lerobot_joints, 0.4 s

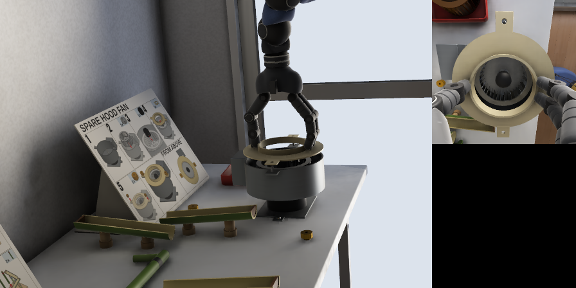R joints 130 41 -125 109 -75 25 -35, 727 -279 970, 0 -1 -100, -99 -13 0, 111, tips 0 -69 176, 15 65 178, -15 65 178. Torso joints 540. Base. Camera 38 1237 1412, 48 -84 -26, -87 -48 -9
{"j1.pos": 129.9, "j2.pos": 40.7, "j3.pos": -125.0, "j4.pos": 109.2, "j5.pos": -74.5, "j6.pos": 24.8, "j7.pos": -34.8, "grip.pos": 73, "thumb_x.pos": 0.0, "thumb_y.pos": -68.7, "thumb_z.pos": 176.5, "index_x.pos": 15.2, "index_y.pos": 64.6, "index_z.pos": 178.2, "middle_x.pos": -15.2, "middle_y.pos": 65.5, "middle_z.pos": 177.9, "t1.pos": 539.9, "forward.pos": 0.0, "left.pos": 0.0, "turn_left.pos": 0.0}

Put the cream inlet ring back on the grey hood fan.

{"j1.pos": 129.7, "j2.pos": 41.0, "j3.pos": -125.0, "j4.pos": 109.3, "j5.pos": -74.3, "j6.pos": 24.6, "j7.pos": -34.4, "grip.pos": 63, "thumb_x.pos": 0.0, "thumb_y.pos": -53.7, "thumb_z.pos": 177.5, "index_x.pos": 15.2, "index_y.pos": 55.4, "index_z.pos": 179.1, "middle_x.pos": -15.2, "middle_y.pos": 52.6, "middle_z.pos": 178.9, "t1.pos": 539.9, "forward.pos": 0.0, "left.pos": -0.1, "turn_left.pos": 0.0}
